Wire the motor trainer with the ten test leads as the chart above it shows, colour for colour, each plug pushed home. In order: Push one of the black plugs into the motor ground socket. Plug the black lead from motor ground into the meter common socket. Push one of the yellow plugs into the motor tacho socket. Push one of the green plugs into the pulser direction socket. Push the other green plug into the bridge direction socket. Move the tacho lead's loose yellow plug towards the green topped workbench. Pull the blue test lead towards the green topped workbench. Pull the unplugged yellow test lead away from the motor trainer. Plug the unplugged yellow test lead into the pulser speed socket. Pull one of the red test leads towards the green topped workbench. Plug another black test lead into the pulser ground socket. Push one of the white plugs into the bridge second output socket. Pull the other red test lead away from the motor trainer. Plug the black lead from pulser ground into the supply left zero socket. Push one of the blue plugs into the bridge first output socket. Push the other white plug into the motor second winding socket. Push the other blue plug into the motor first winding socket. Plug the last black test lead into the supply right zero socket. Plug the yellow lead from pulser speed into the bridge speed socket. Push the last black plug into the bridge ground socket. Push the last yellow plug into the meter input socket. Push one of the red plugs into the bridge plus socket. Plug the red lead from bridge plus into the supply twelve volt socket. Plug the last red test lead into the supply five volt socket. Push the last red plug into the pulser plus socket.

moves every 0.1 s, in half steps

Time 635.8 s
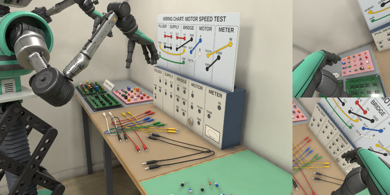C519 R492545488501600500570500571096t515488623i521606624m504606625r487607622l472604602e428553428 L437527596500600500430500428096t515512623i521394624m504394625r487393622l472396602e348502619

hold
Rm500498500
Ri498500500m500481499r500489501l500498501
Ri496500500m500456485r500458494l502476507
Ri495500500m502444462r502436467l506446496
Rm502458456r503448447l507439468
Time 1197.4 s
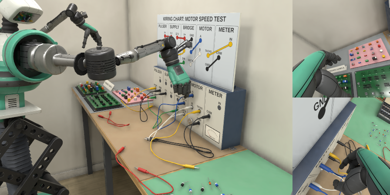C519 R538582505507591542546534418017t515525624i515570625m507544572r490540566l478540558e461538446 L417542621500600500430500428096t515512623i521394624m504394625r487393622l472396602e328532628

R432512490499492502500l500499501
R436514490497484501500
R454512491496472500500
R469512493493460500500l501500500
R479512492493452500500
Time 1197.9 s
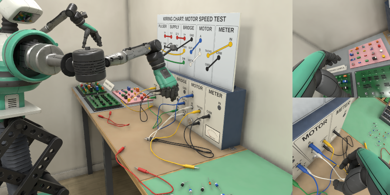C519 R523585502502592540557532424017t515525624i515569625m507544573r490540566l478539559e455538435 L417542621500600500430500428096t515512623i521394624m504394625r487393622l472396602e328532628

R479514492492446498500
R478516489493442496500
R477518488491442495500
R479518488491442495500
R479518488494442494500
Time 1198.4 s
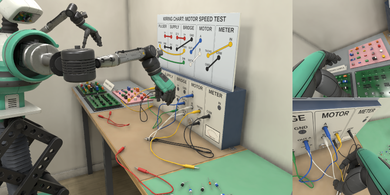C519 R516590499486595528589524462017t515525624i515569625m507544573r490540566l479539559e449536428 L417542621500600500430500428096t515512623i521394624m504394625r487393622l472396602e328532628

R479518488495442492500e471498471
R479520488495442492500e471500471
R479520488495442492500e471502474
R479518488498442492500
R476522486498442492500
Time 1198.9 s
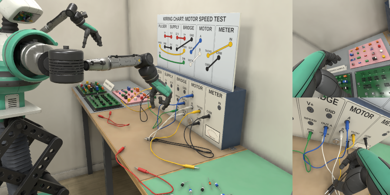C519 R511595496481597515598517511017t515525624i515569625m507544573r490540566l479539559e441535421 L417542621500600500430500428096t515512623i521394624m504394625r487393622l472396602e328532628

R478520487499442490500
R477518488500442488500
R477520488502442489500
R478520487502442492500
R480520486502442492500
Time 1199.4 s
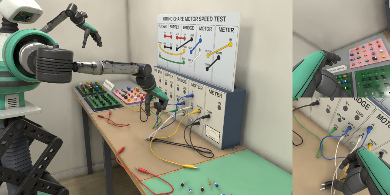C519 R505600492485599506581509558017t515525624i515569625m507544573r490540566l479539559e435534417 L417542621500600500430500428096t515512623i521394624m504394625r487393622l472396602e328532628

R481522489503442490500
R485524491505444491500
R488526493505448491500e503518502
R493524496504454493500
R497528498503464495500
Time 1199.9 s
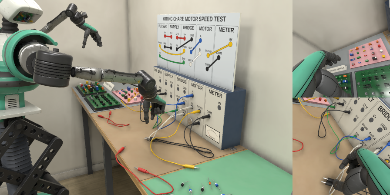C519 R502607490490599503547502588017t515525624i515569625m507544573r490540566l479539559e435537417 L417542621500600500430500428096t515512623i521394624m504394625r487393622l472396602e328533628

R500530500504476498500
R500522500503488499500
hold
hold
hold
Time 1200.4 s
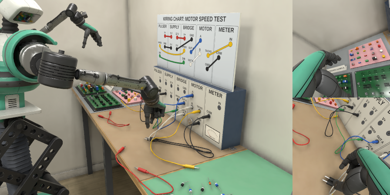C519 R502611490491600504537500593017t515525624i515569625m507544573r490540566l479539559e437538418 L417542621500600500430500428096t515512623i521394624m504394625r487393622l472396602e328533628

R502518497500498500500
R503538495
R504552493500496500500
R504552493
R503548495
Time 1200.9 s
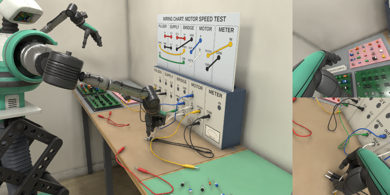C519 R503621489490599503535500594017t515525624i515569625m507544573r490540566l479539559e440538420 L418542621500600500430500428096t515512623i521394624m504394625r487393622l472396602e328533628

R500540496
R500530500
R500520500
R500512500
hold
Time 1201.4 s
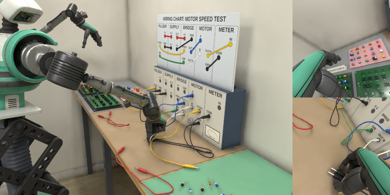C519 R503627489491600503535500594017t515525624i515569625m507544573r490540566l479539559e442539422 L417542621500600500430500428096t515512623i521394624m504394625r487393622l472396602e328533628

Rt500501500
Rt500509498i501492498m500500499r500500499l500500499
Rt501516496i502485496m500500497r500500497l500500497
Rt501514496i502488497
R499500502t501508498i501494499m500500497r500500497
Rt500505499i500497500m500500497r500500497l501501498
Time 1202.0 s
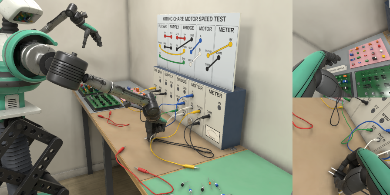C519 R503627488491600503535500594009t516530623i516563624m507544570r490540563l479539556e442539422 L417542621500600500430500428096t515512623i521394624m504394625r487393622l472396602e328533628

Rt500504500i500497500m500500497l501501498
Ri500497500m500500497r500500497l500501498
R500500500m500500497r500500497l500500498
Rm500500497l500500498
R500498500t500505499r499501499l500501498
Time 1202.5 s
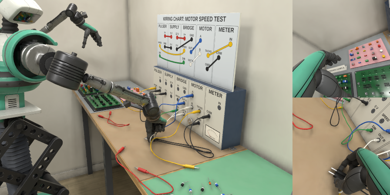C519 R503627489491600503535500594009t515530624i516564625m507544566r491540559l479540554e442539422 L417542621500600500430500428096t515512623i521394624m504394625r487393622l472396602e328533628

R497498501l500501499
R485498505r499502500
R472498509m500500501l500500501
R463498511r500501500
R473500507
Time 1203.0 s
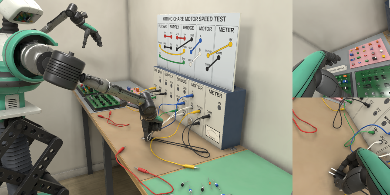C519 R499626490491600503535500594008t514531624i516564625m507544565r490542558l478541553e440538420 L417542621500600500430500428096t515512623i521394624m504394625r487393622l472396602e328533628

hold
hold
hold
R500500500
Rl501499500
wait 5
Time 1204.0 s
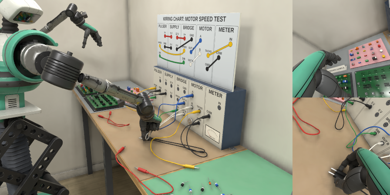C519 R497626491491600503535500594008t515531624i516564625m507544566r490542558l479540553e440538420 L417542621500600500430500428096t515512623i521394624m504394625r487393622l472396602e328533628

hold
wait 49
R486500503t501505499i501495499
R474500508
R463500511
R461500511i500495499
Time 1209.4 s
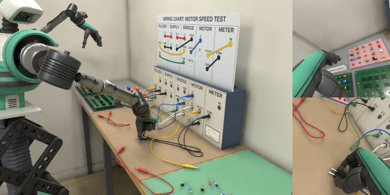C519 R492626492491600503535500594008t515531624i516564625m507544566r490542558l479540553e438537419 L417542621500600500430500428096t515512623i521394624m504394625r487393622l472396602e328533628

R458500512
R458500512t501505499
R460500513
R460500513i501494499
R460500513
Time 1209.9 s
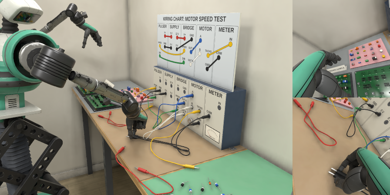C519 R482626495491600503535500594008t514531624i515564625m507544566r490542558l479540553e435535416 L417542621500600500430500428096t515512623i521394624m504394625r487393622l472396602e328533628

R460500513t501506499
R463500511
R467500508
R478502506
hold
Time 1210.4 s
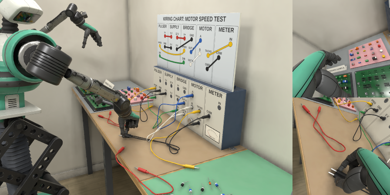C519 R475626498491600503535500594006t514532624i515563625m507544566r490542558l479540553e433533415 L417542621500600500430500428096t515512623i521394624m504394625r487393622l472396602e328533628

Ri501494498
hold
hold
hold
hold
hold
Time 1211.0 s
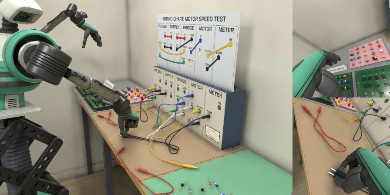C519 R474626498491600503535500594006t515532624i516563625m507544566r490542558l479540553e433533415 L417542621500600500430500428096t515512623i521394624m504394625r487393622l472396602e328533628

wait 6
Rt500504499i500497499
R503500499t500501500i500499500
Rt500499500i500501500
Rt500498500i500501500
Rt500498500i500502500
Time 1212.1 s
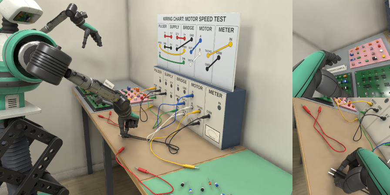C519 R474626498491600503535500594008t515531624i515564625m507544566r490542558l479540553e433533415 L417542621500600500430500428096t515512623i521394624m504394625r487393622l472396602e328533628

R500498500t500497500i500503500
R500498500t500497500i500503500
Ri500501500
Rt500497500i500501500m500499504r500500502l500499502
Rm499500506l500499504
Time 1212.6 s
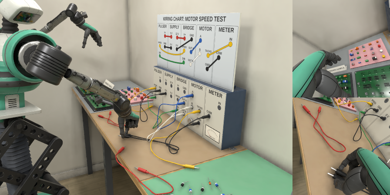C519 R475626498491600503535500594013t515527624i515567625m507544566r490542558l479540553e433533415 L417542621500600500430500428096t515512623i521394624m504394625r487393622l472396602e328533628

Rt500498500i499502500m499500506
Rm500500502r500500502l500500503
Rm500500502
Ri500500501m500500502r500500502l500500502
Rt500496501i500503501r500500502
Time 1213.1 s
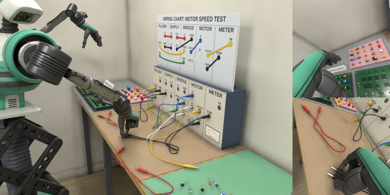C519 R475626498491600503535500594016t515525624i515570625m506543572r490542562l478539558e433533415 L417542621500600500430500428096t515512623i521394624m504394625r487393622l472396602e328533628

Rm500500502r500500502
R500494500r500500502l501500501
R503482499
R511472497r500499501
R530474497500498500500r500499501
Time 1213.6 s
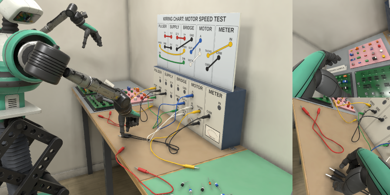C519 R476623497491600503535500594021t514522625i515572626m506543574r490542565l479539559e432532415 L417542621500600500430500428096t515512623i521394624m504394625r487393622l472396602e328533628

R544480496
R547486495500498500500r500499501
R540490496
R523494497
hold
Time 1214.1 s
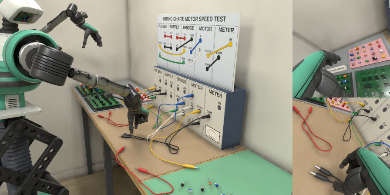C519 R485620496491600503534500594021t514521625i515572626m506543574r490540566l479539559e434534416 L418542621500600500430500428096t515512623i521394624m504394625r487393622l472396602e328533628

hold
hold
R479502511t500505500i500495500
R458506524t501506499i501495499
R442506531500502500500t501510498i501490498m500500497r500500497l500500498
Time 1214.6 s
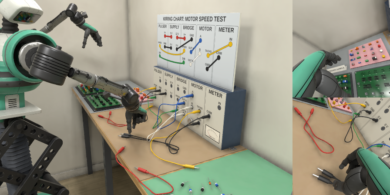C519 R481620499491600503534500594016t515525625i515569626m506543574r490540566l479539559e434533416 L418542621500600500430500428096t515512623i521394624m504394625r487393622l472396602e328533628

R437508532t500502499i500497499m500501500r499500500l500499500e495496497
R447518527502502501500t500504499i500495499m500500499r500500499l500500499
R465528519t500498501i500502501m500500502r500500501l500500501
R483532509t500503500i500497500m500500499r500500499l501500499
R493528503499500502500t500497501i499503501m500500501r500500501l501500501
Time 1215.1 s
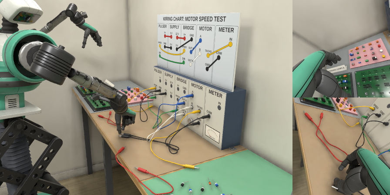C519 R470624504491599504535500594010t515529624i516565625m507543573r490540565l478539559e435533417 L417542621500600500430500428096t515512623i521394624m504394625r487393622l472396602e328533628

hold
R500504500l500500501
hold
Ri500503500
Rt500497500
